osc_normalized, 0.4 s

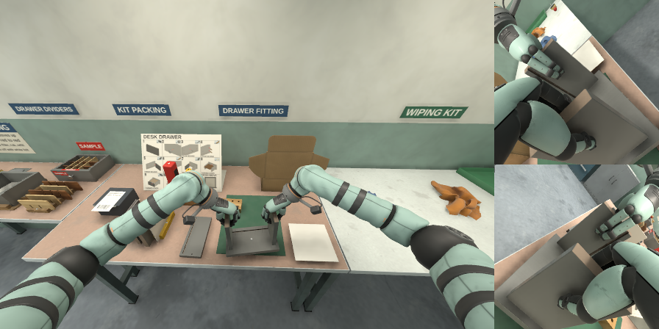R 472 -73 137, 1 1 -100, -13 99 1, 7, tips 13 28 104, 17 48 104, 7 48 104. L 451 75 143, 0 -2 -100, -16 99 -2, 7, tips 11 -24 104, 17 -44 104, 5 -44 103. Base. Camera 118 3 631, 81 3 -59, 3 -100 0

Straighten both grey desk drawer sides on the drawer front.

[0.010, 0.001, 0.068, 0.000, 0.000, 0.000, 1.00, -0.017, -0.084, 0.086, -0.002, 0.056, 0.046, -0.003, 0.038, 0.026, 0.010, 0.004, 0.067, 0.000, 0.000, 0.000, 1.00, -0.021, 0.084, 0.090, 0.006, -0.069, 0.055, 0.003, -0.035, 0.028, 0.000, 0.000, 0.000]
